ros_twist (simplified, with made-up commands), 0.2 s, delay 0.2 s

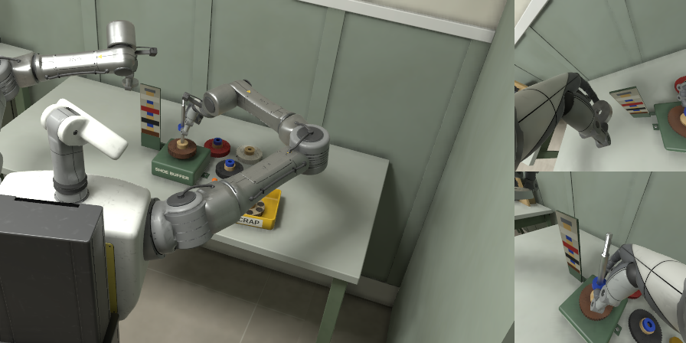R 686 -139 904, -4 46 -89, 100 8 0, 14, tips 16 29 121, 18 70 123, 7 48 68, -12 46 60. L 704 28 1028, 0 0 -100, -98 -20 0, 26, tips 15 -20 122, 17 -77 124, 7 -49 68, -11 -47 60. Base. Camera -850 -347 1929, 80 -2 -60, 5 -99 10

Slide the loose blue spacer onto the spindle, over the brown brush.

right_twist: {linear: {x: 0.000, y: 0.005, z: -0.062}, angular: {x: 0.00, y: 0.00, z: 0.00}}
right_gripper: {position: 0.000}
right_thumb: {thumb_x: 0.000, thumb_y: 0.000, thumb_z: 0.000}
right_index: {index_x: 0.000, index_y: 0.000, index_z: 0.000}
right_middle: {middle_x: 0.000, middle_y: 0.000, middle_z: 0.000}
right_ring: {ring_x: 0.000, ring_y: 0.000, ring_z: 0.000}
left_twist: {linear: {x: 0.000, y: 0.000, z: 0.000}, angular: {x: 0.00, y: 0.00, z: 0.00}}
left_gripper: {position: 0.012}
left_thumb: {thumb_x: 0.000, thumb_y: 0.000, thumb_z: 0.000}
left_index: {index_x: 0.000, index_y: 0.000, index_z: 0.000}
left_middle: {middle_x: 0.000, middle_y: 0.000, middle_z: 0.000}
left_ring: {ring_x: 0.000, ring_y: 0.000, ring_z: 0.000}
cmd_vel: {linear: {x: 0.000, y: 0.000}, angular: {z: 0.00}}
